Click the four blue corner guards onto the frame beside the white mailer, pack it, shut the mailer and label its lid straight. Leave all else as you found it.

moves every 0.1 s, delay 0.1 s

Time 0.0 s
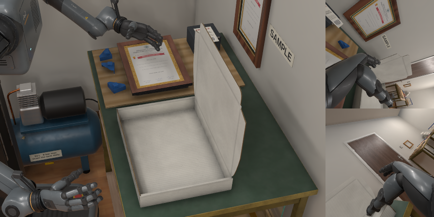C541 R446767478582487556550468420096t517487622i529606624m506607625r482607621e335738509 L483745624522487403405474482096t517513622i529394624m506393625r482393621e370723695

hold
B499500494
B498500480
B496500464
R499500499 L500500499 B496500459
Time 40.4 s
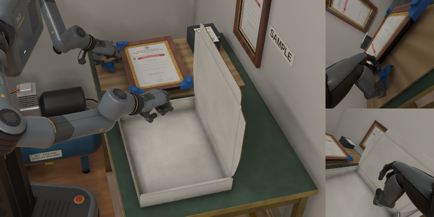C541 R498760539531593522575462555014t518525607i526567609m506544574r487541567e408695454 L444798658500594534404509474014t517475607i526432609m506456575r487460567e373712699

L500501500
Lt500497500i500503500
Lt500495500i499505500
hold
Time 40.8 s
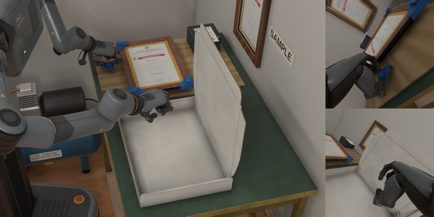C541 R498760539531593522575462555014t518525607i526567609m506544574r487541567e408695454 L444798658500594534404509475011t517473607i526435609m506456575r487460567e373712699

Li499505500
Li499505500
Lt500503500i500501500
Lt501499499i500502498m500500499r500500499
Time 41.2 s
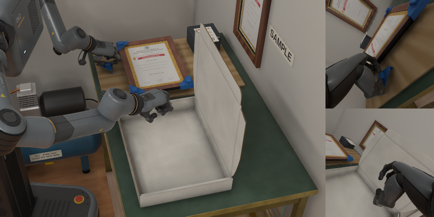C541 R498760539531593522575462555014t518525607i526567609m506544574r487541567e408695454 L444798658500594534404509475008t517472608i525439609m506456575r487460567e373712699

Lt501494497i500505496m500500497r500500497
L500499500t501491497i499507496
L500495500m500500497r500500497
L500489500t501492498i499508497m500500497r500500497
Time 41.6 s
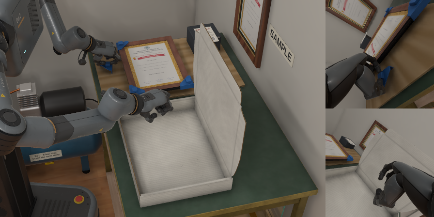C541 R498760539530593522575462555014t518525607i526567609m506544574r487541567e408695454 L444797658500594534404509475006t517471607i525439608m506456572r487460564e373712699

L501481502501501499500m500500497r500500497
L503475505503500498500t501491497i499509496m500500497r500500497e505482507
L508475512505499496500m500500497r500500497
L516477519507499494500
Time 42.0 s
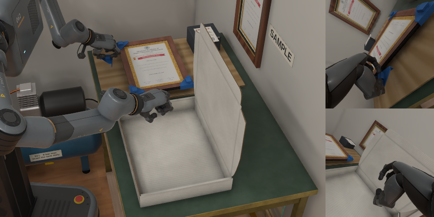C541 R498760539531593522575462555014t518525607i526567609m506544574r487541567e408695454 L446788661503592538404514475006t516470607i525440609m506456568r487460560e374704702

L525482524508497494500t502491497m500500497r500499498
L532487528507495494500
L538491529505494496500
L540494529503494499500m500499498r500499499e517504501
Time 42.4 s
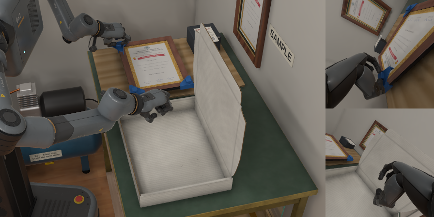C541 R498760539531593522575462555014t518525607i526567609m506544574r487541567e408695454 L460781673508588547407524471006t517470607i525439609m506456565r487459558e378704702

L542496527500495500500e519503501
L543497526499495501500e519507499
L543499525497495502500e519509498
L543500525496496502500e520510497
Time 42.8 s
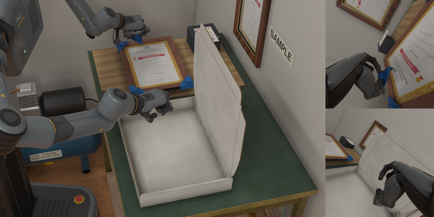C541 R498760539531593522575462555014t518525607i526567609m506544574r487541567e408695454 L479780685502589546410521463006t517470607i525439609m506455564r487458557e387707702

L543502524495498503500e521508497
L544502524494498503500
L543502522493498503500
L539504519493499503500
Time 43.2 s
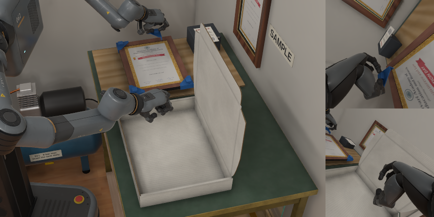C541 R498760539531593522575462555014t518525607i526567609m506544574r487541567e408695454 L498782695496592538410513458006t517470607i525439609m506455564r487458557e398711700

L529503515495500502500
L518502510
L508501504499501500500
hold
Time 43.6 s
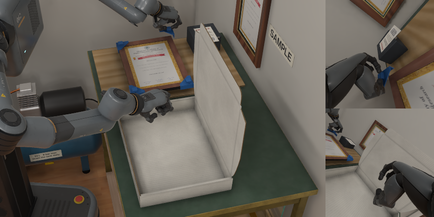C541 R498760539530593522575462555014t518525607i526567609m506544574r487541567e408695454 L507783699493594533410509458006t517470607i525439609m506455564r487458557e404714697

hold
hold
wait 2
L499500501
hold
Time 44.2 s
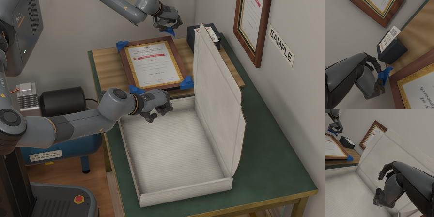C541 R498760539530593522575462555014t518525607i526567609m506544574r487541567e408695454 L507783700494594533410509458006t517470607i525439609m506455564r487458557e404714698

hold
hold
L501506498499499499500t502489496i499511494r500499499
L501513497498498499500
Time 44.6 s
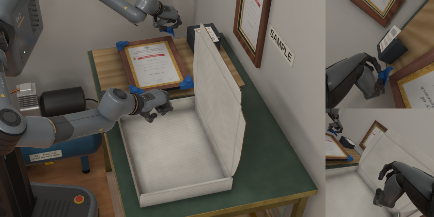C541 R498760539531593522575462555014t518525607i526567609m506544574r487541567e408695454 L507784699494594533410509457006t517470607i525439609m506455564r487458557e404715697

L500516496498498499500i499512494
L500516496498499499500
L499513496
L497509496t503488495
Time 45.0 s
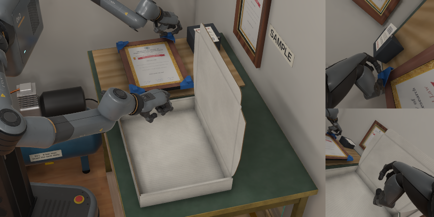C541 R498760539531593522575462555014t518525607i526567609m506544574r487541567e408695454 L507790697495595530411509456006t516470607i525440609m506455564r486457556e404719695

L497510498500500500500
L498512499e501502499
L498514500
L499517499
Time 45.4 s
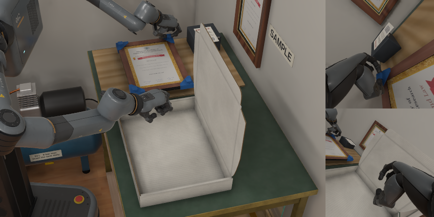C541 R498760539531593522575462555014t518525607i526567609m506544574r487541567e408695454 L506793697495595530411510455006t515470607i525440609m506455564r486457556e404720695

L500515499
L499518499
L499517499
L499513500
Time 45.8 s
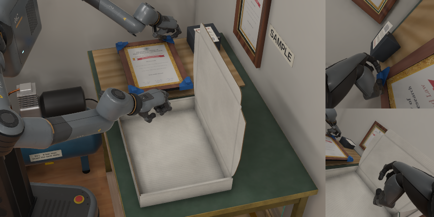C541 R497759539531592522575462555014t518525607i526567609m506544574r487541567e408695454 L507794697497595531411511455006t515470606i525439608m506455564r486457556e404721694

L499506500
L500499500
L500496500
L500494500
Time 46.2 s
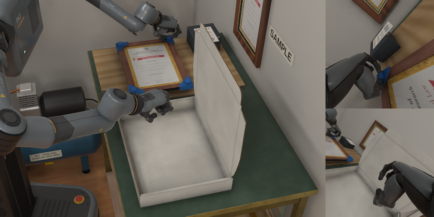C541 R498760539530593522575463555014t518525607i526567609m506544574r487541567e408695454 L507793697495595530411509456006t516470607i525440609m506455564r486457556e404720695

L500494500
L499497501
R500500501
hold
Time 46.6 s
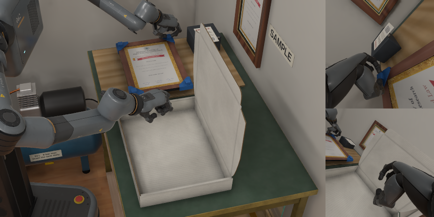C541 R498760539531593522575462555014t518525607i526567609m506544574r487541567e408695454 L507791697495595530411509456006t516470607i525440609m506455564r486457556e404719695

L500500501
L500497501
L500493501
L501488501t502489496
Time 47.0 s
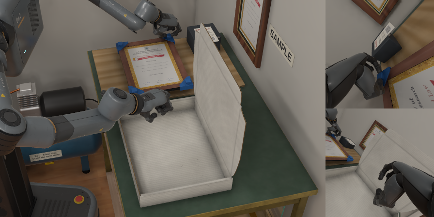C541 R498760539531593522575462555014t518525607i526567609m506544574r487541567e408695454 L507790698495595530411509456006t516470607i525440609m506455564r486457556e404718696

L501485502
L501486501
R500500499 L502489501
L502494500
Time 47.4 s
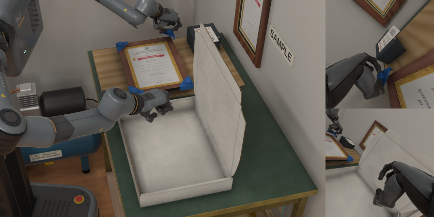C541 R498760539530593522575462555014t518525607i526567609m506544574r487541567e408695454 L507784698495595530411509456006t516470607i525440609m506455564r486457556e403715697

hold
hold
L500504498496501499500
L501508496492503498500
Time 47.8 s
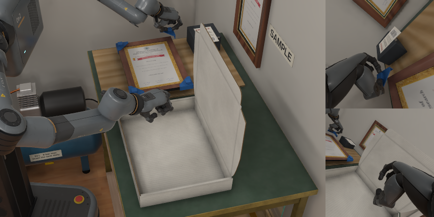C541 R498760539530593522575462555014t518525607i526567609m506544574r487541567e408695454 L508784698496596528411509456006t516470607i525440609m506455564r486457556e403715697

L501511496491503498500
L500513496493502498500
L498512496e498502499
L497509496
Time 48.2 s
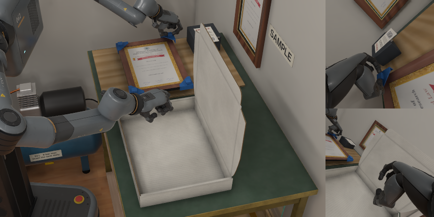C541 R498760539530593522575462555014t518525607i526567609m506544574r487541567e408695454 L508790696499598518410507458006t515470607i525440609m506455564r486457556e402716697

L498507497
L498510498
L499512500
R500500501 L499515501
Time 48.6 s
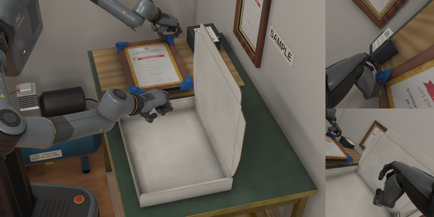C541 R498760539531593522575462555014t518525607i526567609m506544574r487541567e408695454 L508792694500598519410508458006t515470607i525440609m506455564r486457556e402718696

L498519501
L498522501
L498521502
L499517502
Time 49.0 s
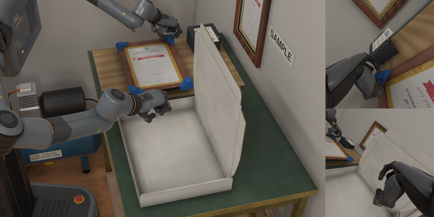C541 R497759538531592522575462555014t518525607i526567609m506544574r487541567e408695454 L508792694501598519410509458006t514470605i525439608m506455564r486457556e402719695

L499510503
L499503503
L499499503
L499497503
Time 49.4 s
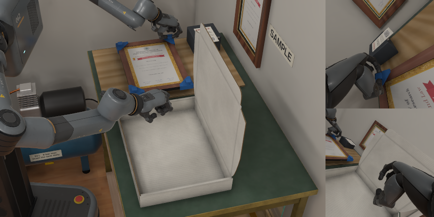C541 R498760539530593522575462555014t518525607i526567609m506544574r487541567e408695454 L508792695499598518409507458006t515470607i525440609m506455564r486457556e402718696

L499497502
hold
R500500500
hold
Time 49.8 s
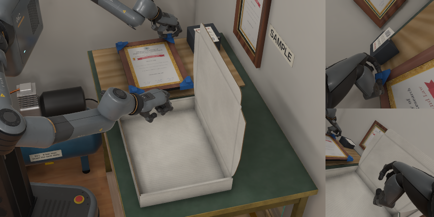C541 R498760539531593522575462555014t518525607i526567609m506544574r487541567e408695454 L507791695499598518410507458006t515470607i525440609m506455564r486457556e401717696

hold
hold
L500499499
hold
hold
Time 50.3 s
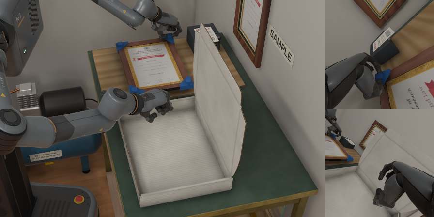C541 R498760539531593522575462555014t518525607i526567609m506544574r487541567e408695454 L507791695499598518410507458006t515470607i525440609m506455564r486457556e401717696

L501500500
hold
hold
L500499501495498500500
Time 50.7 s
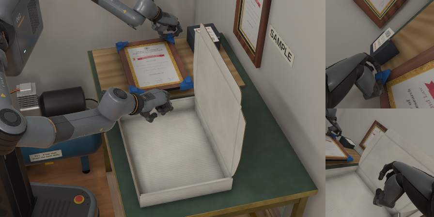C541 R498760539530593522575462555014t518525607i526567609m506544574r487541567e408695454 L508791695499598518410507458006t515470607i525440609m506455564r486457556e402717696

L501497501491496500500
L501496503488495501500
L501497503487495501500
L501501501490496500500
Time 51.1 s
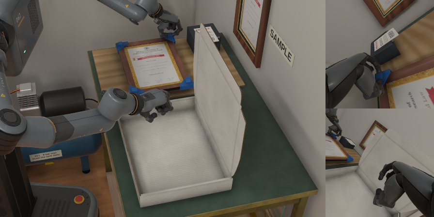C541 R498760539531593522575462555014t518525607i526567609m506544574r487541567e408695454 L508789695497600501413498451006t515470607i525440609m506455564r486457556e402715697

L499507499495498500500
L498508498
L497508497e501501500
L497511498
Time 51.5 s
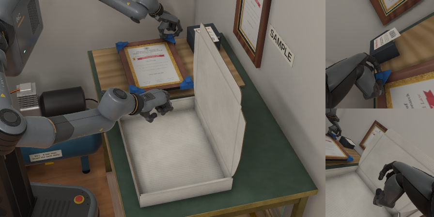C541 R498760539531593522575462555014t518525607i526567609m506544574r487541567e408695454 L508791694498600497413497450006t515470607i525440609m506455564r486457556e402716697

R500500500 L498513499
L498519499
L498524499
L498528500
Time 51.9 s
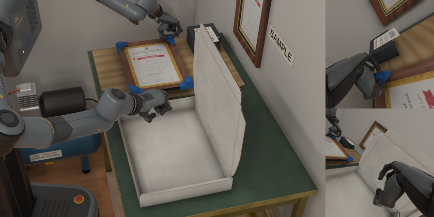C541 R497759539531592522575462555014t518525607i526567609m506544574r487541567e408695454 L508792694500600498414499450006t515470606i525440608m506455564r486457556e402717696

L498530500
L498527501
L498523501
L498515502
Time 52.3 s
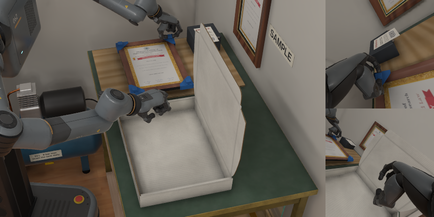C541 R497759538531592522575462555014t518525607i526567609m506544574r487541567e408695454 L508792694500600498414499450006t515470606i525439607m506455564r486457556e402718696

L498507502
L499504502
L499502501
L499501501
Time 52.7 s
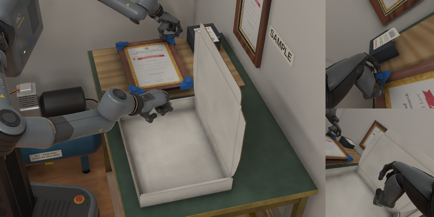C541 R498760539531593522575462555014t518525607i526567609m506544574r487541567e408695454 L508792694498600497413497450006t515470607i525440609m506455564r486457556e401716697

R501500501 L499502501
L499502501
R500501501
L499501501499499501500
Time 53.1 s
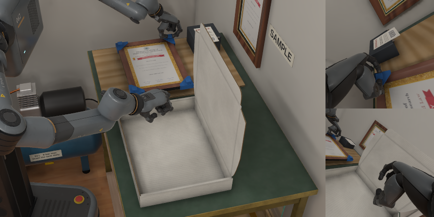C541 R498760539531593522575462555014t518525607i526567609m506544574r487541567e408695454 L508791695498600497413497450006t515470607i525440609m506455564r486457556e401716697

R500500501 L499499502497497503500
L500496502494495505500
R500500500 L501497502493494505500
L501500501494495504500
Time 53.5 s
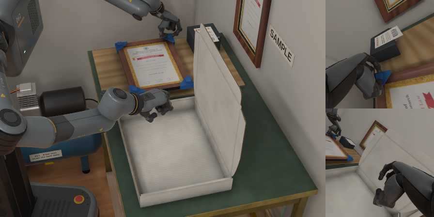C541 R498760539530593522575462555014t518525607i526567609m506544574r487541567e408695454 L508790695492599489417488445006t515470607i525440609m506455564r486457556e403715697

L499503499496497503500
R500500499 L498506496
L498509496
L498510498
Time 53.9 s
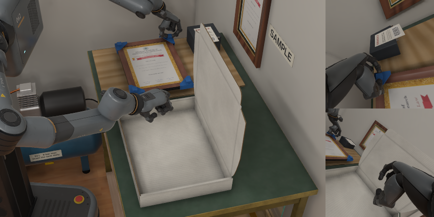C541 R498760539531593522575462555014t518525607i526567609m506544574r487541567e408695454 L507791694491599486419484443006t515470607i525440609m506455564r486457556e404716697

L498515498
R501501501 L498520498
L497525499
L497530499
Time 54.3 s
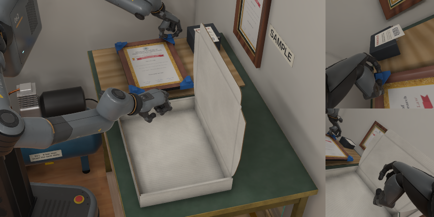C541 R497759539531592522575462555014t518525607i526567609m506544574r487541567e408695454 L507792694493599487419487443006t515471606i525440608m506455564r486457556e405717696

L497533499
L497534499
L498529500
L498523500
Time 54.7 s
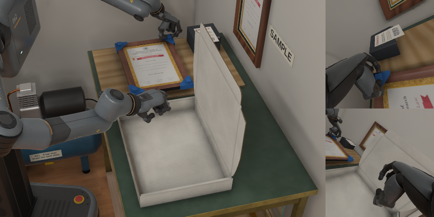C541 R496759538531592522575462555014t518525607i526567609m506544574r487541567e408695454 L507792694494599487419488443007t514471606i525440605m506455564r486457556e405718696

L498515501
L499508501e500495502
L499504500
L499502500
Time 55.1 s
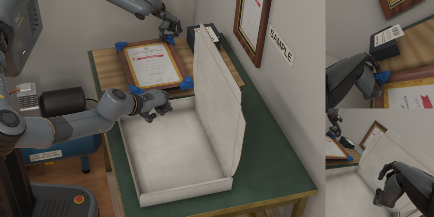C541 R498760539531593522575462555014t518525607i526567609m506544574r487541567e408695454 L508791694491599486419485443007t514471607i525441608m506455564r486457556e405715697

hold
L498503500
R500500501
hold
L499503501
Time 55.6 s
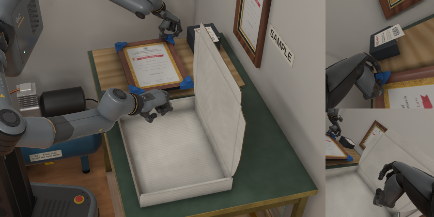C541 R498760539531593522575462554014t518525607i526567609m506544574r487541567e408695454 L507791694491599486419484443006t515471607i525440608m506455564r486457556e405715697

L499501501
L499497501
L500490501
L501485502
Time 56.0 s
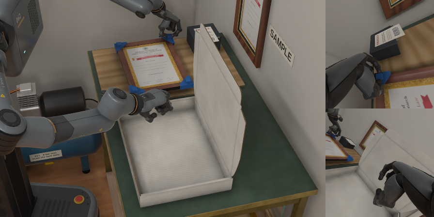C541 R498760539531593522575462555014t518525607i526567609m506544574r487541567e408695454 L507790695490598486419484443006t515470607i525440609m506455564r486457556e404714698

L501485502
R500500499 L502488501
hold
hold
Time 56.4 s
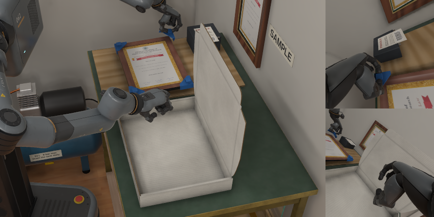C541 R498760539530593522575462555014t518525607i526567609m506544574r487541567e408695454 L508784696490598486419484443006t515470607i525440609m506455564r486457556e404711699

L500500500i499512493
hold
L499500500500500499500
L498502501498501496500
L497505501494502492500
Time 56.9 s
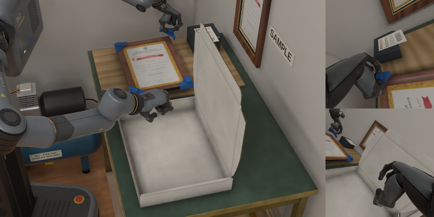C541 R498760539530593522575462555014t518525607i526567609m506544574r487541567e408695454 L508784695491599485419484444006t515470607i525440609m506455564r486457556e403711699

L496507501491502488500
L494508501490502487500
L495510501492502488500
L496512500494502491500
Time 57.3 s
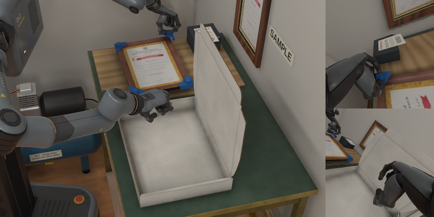C541 R498760539531593522575462555014t518525607i526567609m506544574r487541567e408695454 L506787696507596473415492448006t515470607i525440609m506455564r486457556e394713699

L497511498
L498510497499500499500
L498510496
L497512497
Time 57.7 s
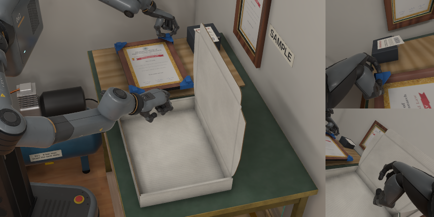C541 R498760539531593522575462555014t518525607i526567609m506544574r487541567e408695454 L506791694513594469414495449006t515470607i525440609m506455564r486457556e392716698

L498514499t502490497i499513492
L498519500
R502501501 L498523500t503489497i499512494
L497527500
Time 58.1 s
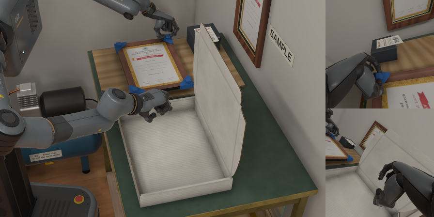C541 R497759539531592522575462555014t518525607i526567609m506544574r487541567e408695454 L506792694514594469414497449006t515470606i525439609m506455564r486457556e393718697

L497526501499500502500
L498523502
L498516502
L498508502
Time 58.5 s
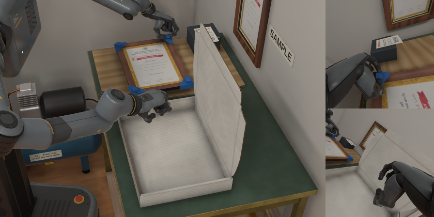C541 R497759538531592522575462555014t518525607i526567609m506544574r487541567e408695454 L506792694514594469414496450006t516469605i525439609m506455564r486457556e393717698

L499504502
L499502502
L499502501
R500500501 L499502502
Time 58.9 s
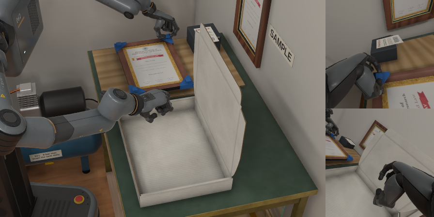C541 R498760539531593522575462555014t518525607i526567609m506544574r487541567e408695454 L506791694513594468414495450006t516470606i525439610m506455564r486457556e392716698

L499502501
L499502501
hold
hold
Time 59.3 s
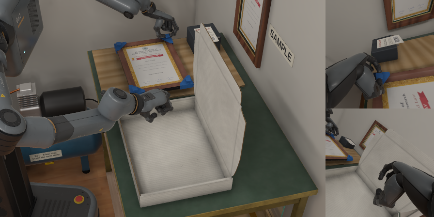C541 R498760539531593522575462555014t518525607i526567609m506544574r487541567e408695454 L505791694513594468414495450006t516470606i525439610m506455564r486457556e392716698

L500498500500499499500
L501494501500499498500e497496502
R500500499 L501496500500500498500
R499500499 L500502499500500498500
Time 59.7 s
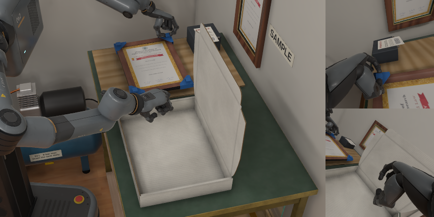C541 R498760539530593522575462555014t518525607i526567609m506544574r487541567e408695454 L506790695515594469414497449006t516470607i525440610m506455564r486457556e391715699

L499506497
R500500500 L498506497
L498508497
L499512498
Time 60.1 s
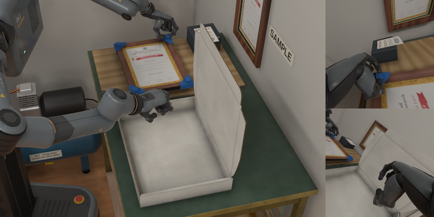C541 R498760539531593522575462555014t518525607i526567609m506544574r487541567e408695454 L505791694517593469414498449006t516470606i525439610m506455564r486457556e391717698

L499517499
L498522499
L498527499
L498530500
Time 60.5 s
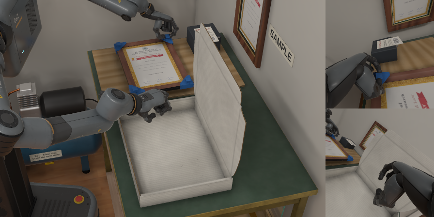C541 R497759538531592522575462555014t518525607i526567609m506544574r487541567e408695454 L505792694518593469414500449006t516469604i525438610m506455564r486457556e391719697

L499528501
L499523501
L499515501
L500507502
